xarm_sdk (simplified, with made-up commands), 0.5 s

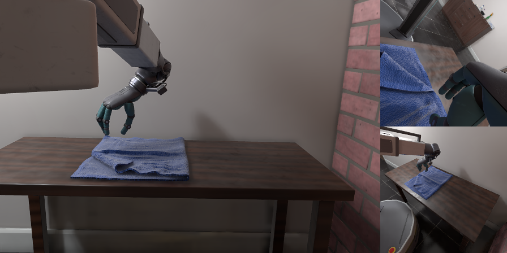R 386 377 83, -8 15 -99, -98 15 10, 36, tips 15 22 122, 21 73 123, 4 73 123, -12 74 119, -27 75 108. Camera -34 -447 310, 64 74 -23, 76 -65 3
arm.set_servo_cartesian([386.1, 377.1, 82.9, 174.2, 8.0, -99.3])
arm.set_gripper_position(331)
arm.move_thumb(15.0, 21.6, 121.8)
arm.move_index(21.0, 72.7, 122.7)
arm.move_middle(3.7, 73.2, 122.6)
arm.move_ring(-12.4, 73.8, 119.3)
arm.move_little(-27.4, 74.9, 107.6)

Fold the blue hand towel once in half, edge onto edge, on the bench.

arm.set_servo_cartesian([368.0, 296.9, 63.0, 171.7, 4.6, -76.2])
arm.set_gripper_position(335)
arm.move_thumb(15.0, 21.6, 122.0)
arm.move_index(21.0, 72.6, 122.7)
arm.move_middle(3.7, 73.8, 122.5)
arm.move_ring(-12.4, 74.0, 119.3)
arm.move_little(-27.1, 74.4, 107.9)
